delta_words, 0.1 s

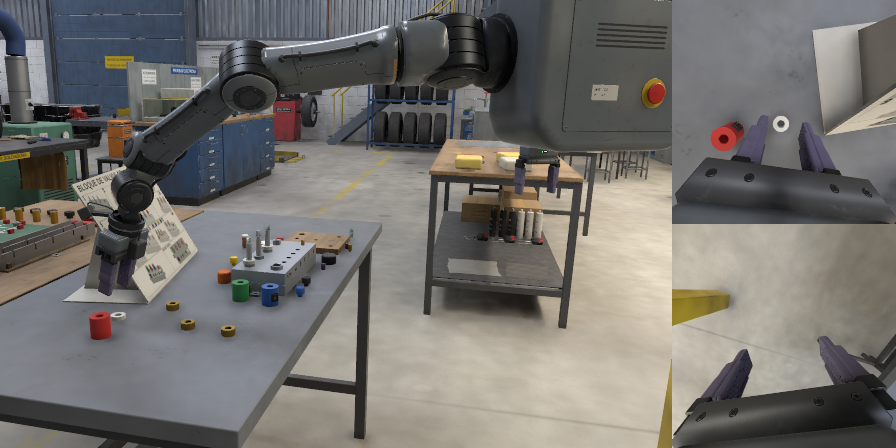R 564 280 1645, 0 100 0, -96 0 -29, 94. L -448 411 1163, -26 96 10, 35 0 93, 44. Base. Camera 485, 0 23 97, 100 -2 0

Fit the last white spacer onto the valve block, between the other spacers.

R right 0 L down 25 near 1 tipaway 0 B500500500
